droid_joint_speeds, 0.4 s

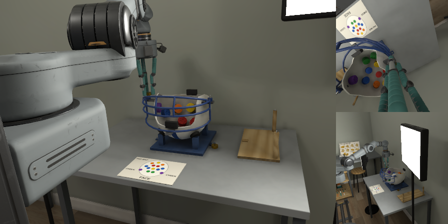R joints 20 -40 66 35 -29 95 160, 693 122 229, 1 0 -100, -20 98 0, 25. Torso joints 830. Base. Camera -197 -344 437, 88 38 -29, 38 -92 -7

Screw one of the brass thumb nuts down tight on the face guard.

[-0.09, 0.11, -0.02, 0.06, 0.02, -0.03, -0.79, 0.69, 0.000, 0.000, 0.000, 0.000]
